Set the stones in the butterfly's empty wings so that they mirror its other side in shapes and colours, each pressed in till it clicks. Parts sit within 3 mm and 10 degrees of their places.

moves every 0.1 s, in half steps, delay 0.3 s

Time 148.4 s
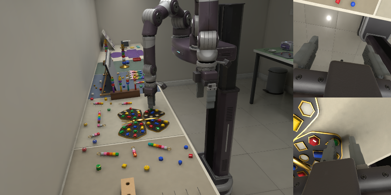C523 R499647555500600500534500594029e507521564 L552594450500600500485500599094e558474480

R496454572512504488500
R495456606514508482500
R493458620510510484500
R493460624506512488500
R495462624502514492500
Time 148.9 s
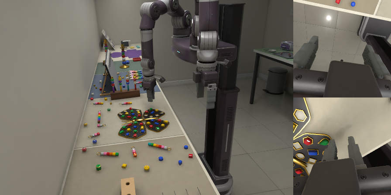C523 R499638566505600505536493593026e504513569 L552595449500600500485500599094e558474480

R493462624498516496500
R493462624496516498500
R493468622496516498500
R493476622496518498500
R491488622494518498500
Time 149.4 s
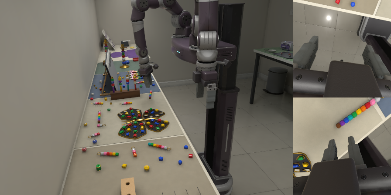C523 R496628599514599505547489588026e492503593 L552595450500600500485500599094e558474480

R489502622494520500500
R489512624496520502500
R491516624496520502500
R489518624498518504500
R485518626502518508500
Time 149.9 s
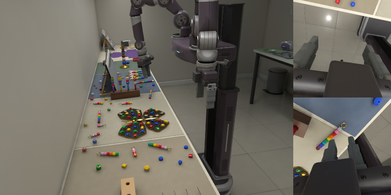C523 R494624632515599497561493579026e488498630 L552595450500600500485500599094e558474480

R487518630506518510500
R487518632508518512500
R487518632510518512500
R485518632512518512500
R487518632510516510500
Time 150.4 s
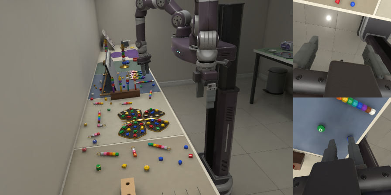C523 R491629666508599494574498567026e495503660 L552594450500600500485500599094e558474480

R489518632508516506500
R489518630504514502500
R489518628502512500500
R491516618502510500500
R491514604504508500500
